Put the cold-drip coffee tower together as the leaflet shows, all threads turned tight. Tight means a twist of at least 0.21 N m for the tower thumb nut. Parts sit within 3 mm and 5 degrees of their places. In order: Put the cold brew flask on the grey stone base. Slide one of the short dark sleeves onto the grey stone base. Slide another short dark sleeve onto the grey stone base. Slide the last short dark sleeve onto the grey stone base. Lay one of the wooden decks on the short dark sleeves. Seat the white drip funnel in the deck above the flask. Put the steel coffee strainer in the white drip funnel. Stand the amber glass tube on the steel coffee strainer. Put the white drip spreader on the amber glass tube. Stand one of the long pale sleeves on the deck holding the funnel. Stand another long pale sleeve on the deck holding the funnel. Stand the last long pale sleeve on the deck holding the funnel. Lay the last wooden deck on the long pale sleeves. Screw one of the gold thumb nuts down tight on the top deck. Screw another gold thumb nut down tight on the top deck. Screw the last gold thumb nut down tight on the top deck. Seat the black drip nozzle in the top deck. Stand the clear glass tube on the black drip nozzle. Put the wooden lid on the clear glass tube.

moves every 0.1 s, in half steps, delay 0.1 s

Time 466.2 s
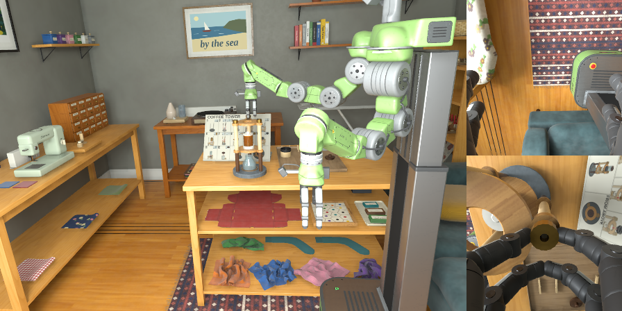C518 R517592718500600501511499599020t519483645i518519646m482505641r482495641e572557673 L544614473499600500515500599126t518574647i518426647m482426647r482574647e597581518

Rt500516494i500475490m500485492r500516492
Rt500499500i500499500m500499500r500501500
Ri500501500m500501500r500499500
Rt500499500i500501500m500501500
R493502505500470500500t500499499i500501499m500501499r500499499
R494502513500422500500t500498500i500502500m500502500r500498500
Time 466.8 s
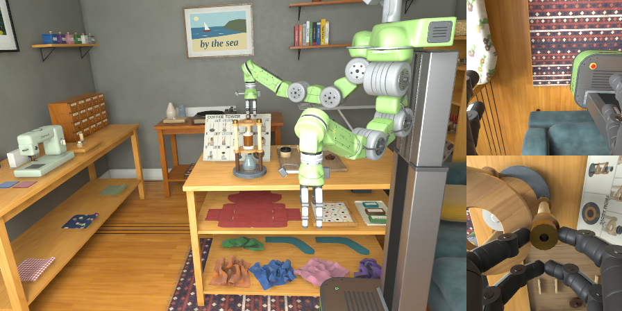C518 R517591718500600501511499599025t519480646i518521647m482507642r482493642e572557673 L544614473499600500515500599126t518574647i518426647m482426647r482574647e597581518

R493504517500388500500t500494500i500504500m500511503r500489503
R488504516500378500500t500494501i500505500m500514504r500486504
R484502515500376500500t500497501i500503500m500513504r500487504
R481502512500376500500i500501500m500509502r500491502
